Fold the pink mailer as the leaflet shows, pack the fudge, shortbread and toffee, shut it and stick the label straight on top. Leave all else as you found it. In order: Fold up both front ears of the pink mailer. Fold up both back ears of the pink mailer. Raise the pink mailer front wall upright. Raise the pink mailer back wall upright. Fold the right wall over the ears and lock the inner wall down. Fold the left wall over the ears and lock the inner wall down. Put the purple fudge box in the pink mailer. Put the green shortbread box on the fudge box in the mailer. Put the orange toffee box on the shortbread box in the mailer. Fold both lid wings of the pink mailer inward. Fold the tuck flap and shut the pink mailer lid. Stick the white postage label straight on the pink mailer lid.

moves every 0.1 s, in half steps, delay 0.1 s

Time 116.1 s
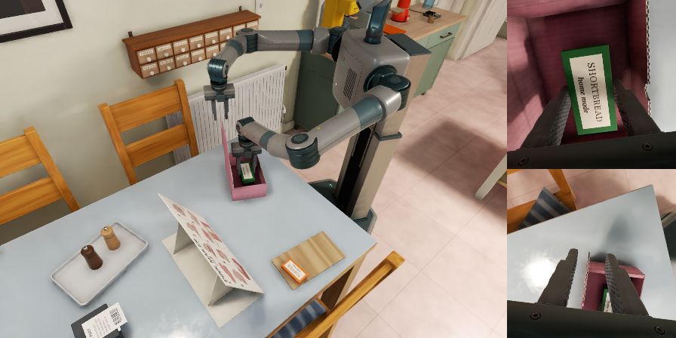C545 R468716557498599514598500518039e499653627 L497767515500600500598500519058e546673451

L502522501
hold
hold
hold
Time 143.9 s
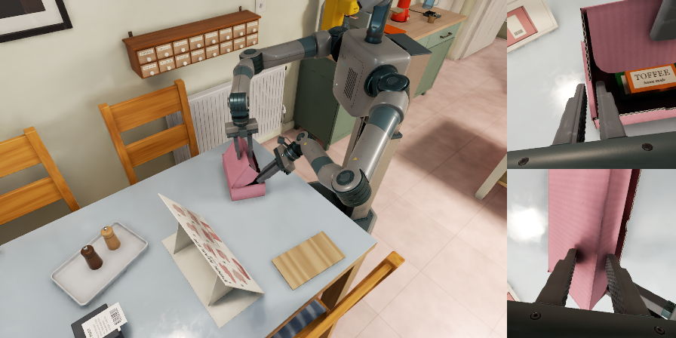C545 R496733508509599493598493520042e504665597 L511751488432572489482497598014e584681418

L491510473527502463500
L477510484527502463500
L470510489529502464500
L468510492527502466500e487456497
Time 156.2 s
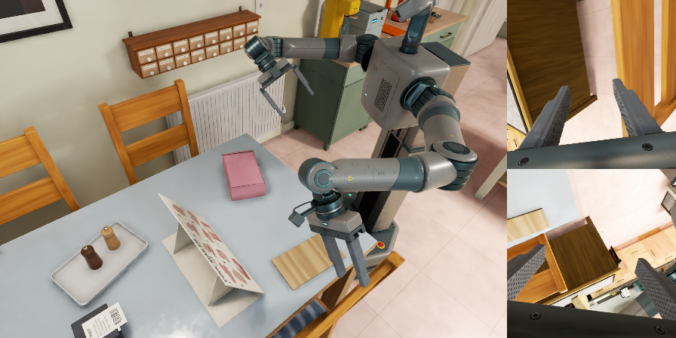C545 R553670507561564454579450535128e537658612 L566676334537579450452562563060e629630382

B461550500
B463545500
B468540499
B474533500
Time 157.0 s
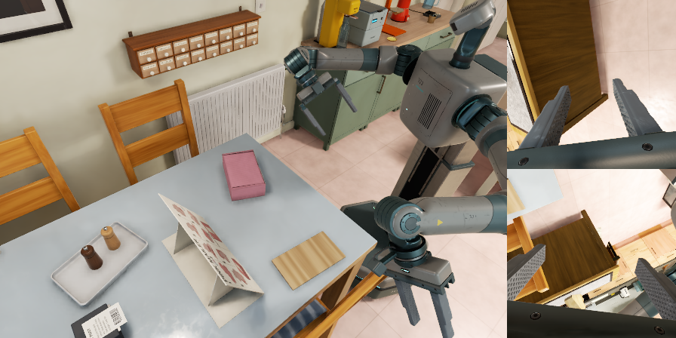C545 R583670483561564454579450535128e565658591 L596676310536579451452561563060e655630361

B493511488
B486522477
B480533467
B476542459
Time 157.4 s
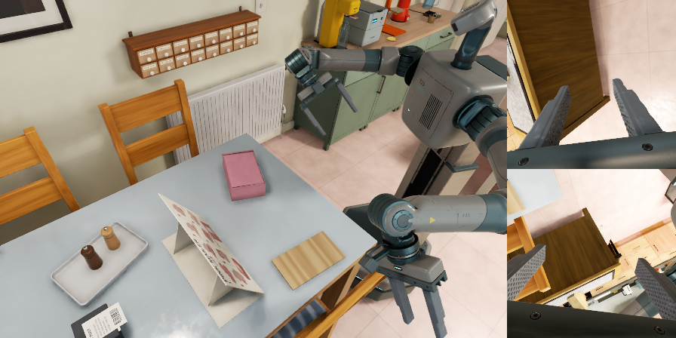C545 R585670485559563451580450532128e576658592 L590676312534579448456562565060e653630357

B472549452
B469554447
B467557442
L500498503 B467559440
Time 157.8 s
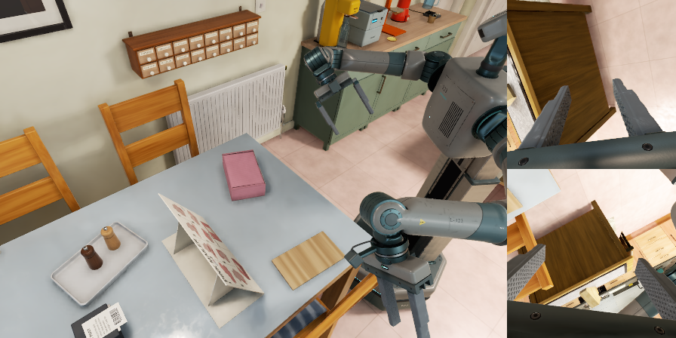C545 R599670483551564443584450520128e605658591 L579676310526579445465561571060e645630347

B467559440
B468557442
B469554446
B472549451
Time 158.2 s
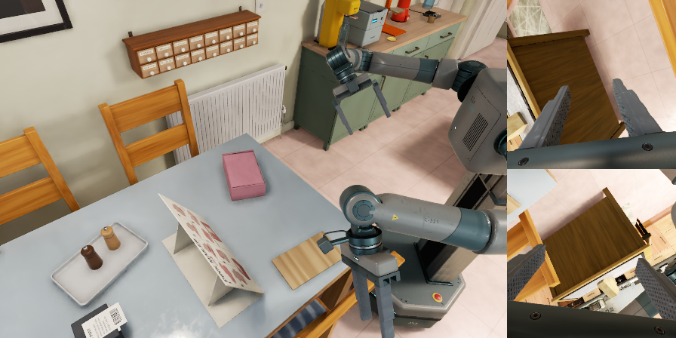C545 R612670479541564435586450505128e637658585 L563676313516579441478561576060e635630338

B475542458
B480534465
B485525475
B492515485
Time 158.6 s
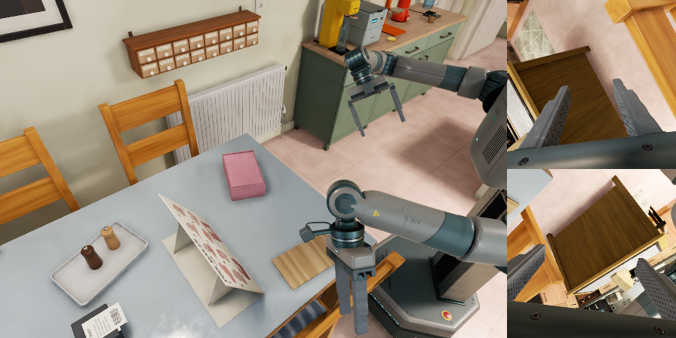C545 R621670475533564431586450495128e656658579 L552676316509579439487561578060e627630333

B496506493
B497506491
B493513481
B488524467
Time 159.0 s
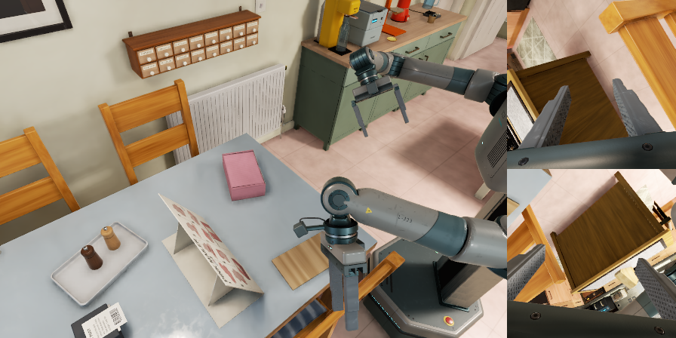C545 R622670476531564429586450492128e661658578 L549676319507579439490562578060e624630333

B484533455
B481541446
B478547437
B476552429
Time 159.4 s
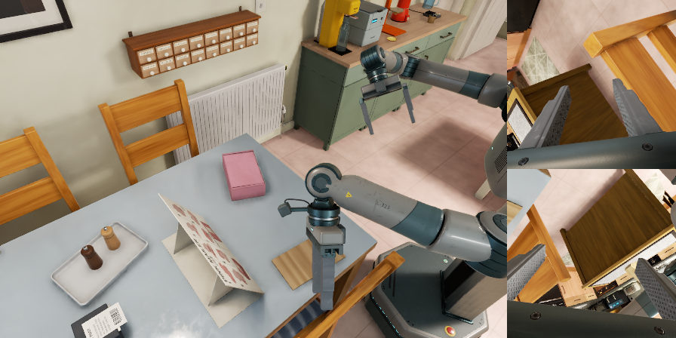C545 R630670476521564426584450480128e684658571 L536676330499579439500561579060e611630334

B475556424
B475558421
B474559420
B475558422
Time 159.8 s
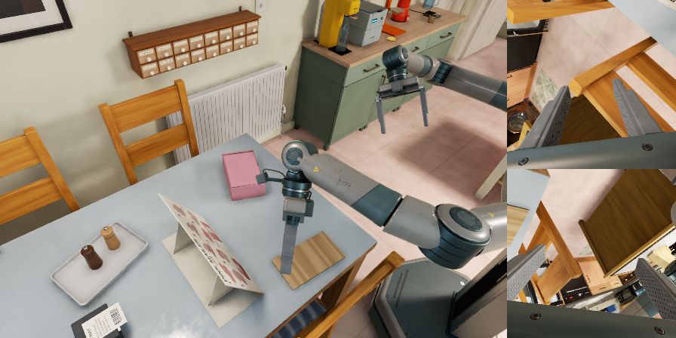C545 R641670475504564423578450462128e715658555 L516676354485579440518561577060e590630341

B475555426
B477550431
B480545438
B483538448
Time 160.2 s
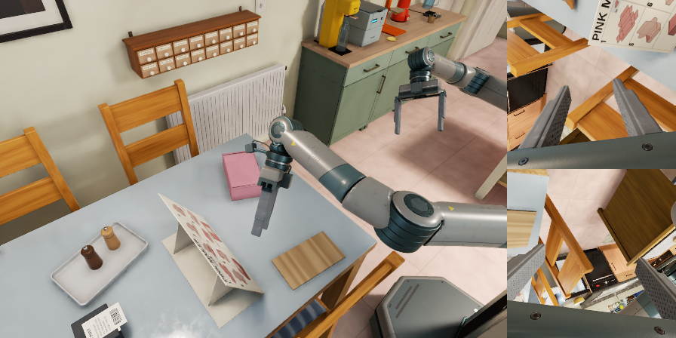C545 R651670471487564424568450446128e740658535 L504676379473579445534561571060e574630351

B486530459
B489521471
B494512484
B497505493
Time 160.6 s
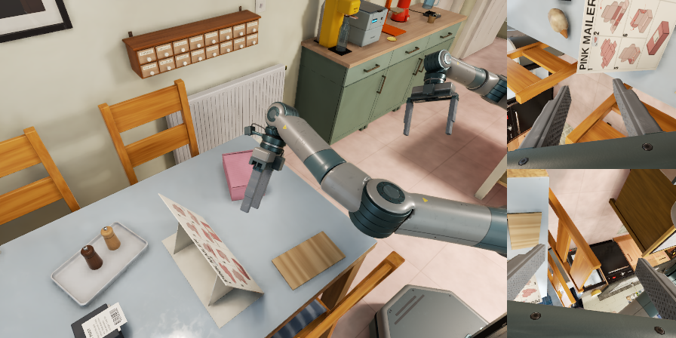C545 R656670468479564426562450439128e750658524 L499676393467579448541561567060e567630356

B495507494
B490517487
B483528479
L498500486501500498500 B478538472
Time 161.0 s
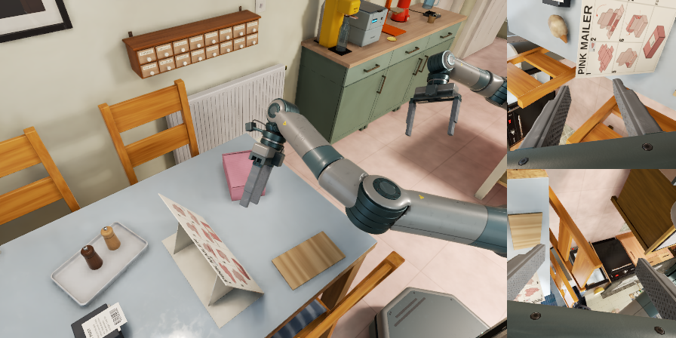C545 R657670467477563426560450438128e752658517 L498676397465578449543562565060e564630355

B473545467
B470552462
B468556459
B467559456
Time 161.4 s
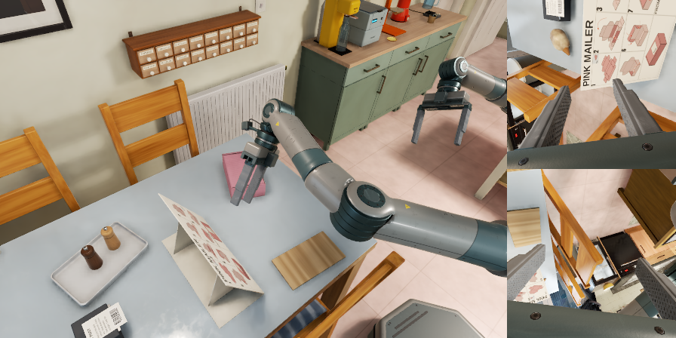C545 R656670452470564429553450432128e756658492 L491676397461579453550561561060e552630352

B466559455
B466559456
B468556458
B471551461
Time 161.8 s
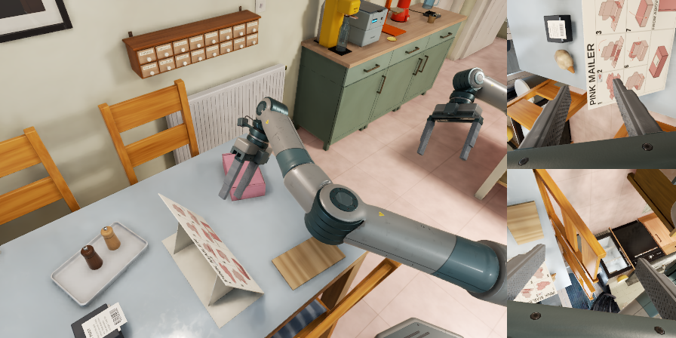C545 R654670436461564434544450425128e758658463 L483676403455579458558561554060e538630350

B474545466
B478537472
B483529478
B489519485
